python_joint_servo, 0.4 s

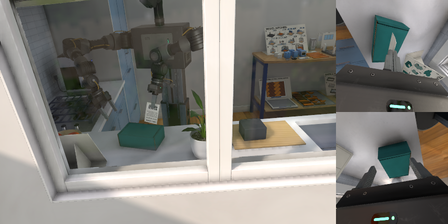R joints 96 35 -116 98 -45 14 64, 540 -169 182, -1 42 -91, -100 -1 0, 91. L joints 101 17 -109 122 -66 -21 105, 487 81 220, 34 -16 -93, 94 7 33, 0. Torso joints 937. Base. Camera 1636 615 779, -84 -33 -43, -32 94 -9
right.servo_j([1.680, 0.618, -2.018, 1.714, -0.788, 0.240, 1.125])
right.gripper.move(0.091)
left.servo_j([1.757, 0.291, -1.908, 2.125, -1.156, -0.373, 1.834])
left.gripper.move(0.000)
torso.move(0.937)
base.move(0.000, 0.000, 0.000)

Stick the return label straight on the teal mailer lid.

right.servo_j([1.681, 0.615, -2.017, 1.716, -0.790, 0.239, 1.129])
left.servo_j([1.786, -0.110, -2.031, 1.802, -1.213, -0.418, 1.912])
